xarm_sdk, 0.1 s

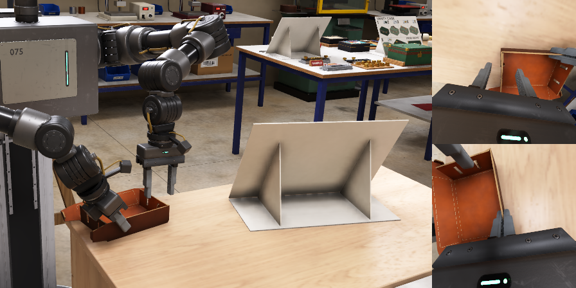R 588 6 882, -5 57 -82, 100 6 -1, 2. L 546 130 924, 6 -5 -100, -10 -99 4, 52. Base. Camera 1668 -598 1514, -74 59 -32, 61 79 6
right.set_servo_cartesian([588.3, 6.3, 882.1, -179.2, -34.9, 93.3])
right.set_gripper_position(18)
left.set_servo_cartesian([545.9, 130.3, 924.3, 177.5, -3.6, -5.8])
left.set_gripper_position(404)
base.move(0.0, 0.0, 0.0)

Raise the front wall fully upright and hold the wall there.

right.set_servo_cartesian([588.3, 6.8, 881.2, -179.5, -34.9, 93.5])
right.set_gripper_position(5)
left.set_servo_cartesian([518.8, 118.9, 926.7, 173.5, -11.4, -25.1])
